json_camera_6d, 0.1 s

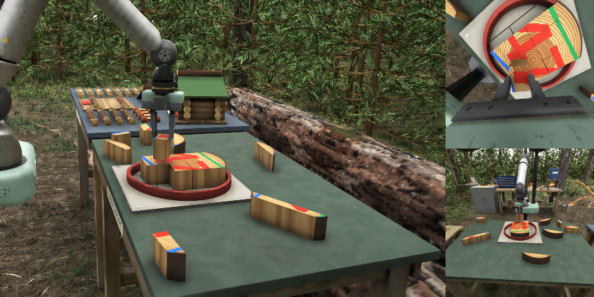R -170 -42 1337, -4 96 28, 99 8 -11, 38. Base. Camera 497, 4 -96 -28
{"arm": {"position": [-0.170, -0.042, 1.337], "rotation": [0.123, -0.271, 0.955, 0.991, 0.076, -0.106], "gripper": 0.038}, "base": [0.000, 0.000, 0.000]}

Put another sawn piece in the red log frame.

{"arm": {"position": [-0.165, -0.032, 1.315], "rotation": [-0.146, -0.281, 0.948, 0.988, 0.001, 0.153], "gripper": 0.028}, "base": [0.000, 0.000, 0.000]}
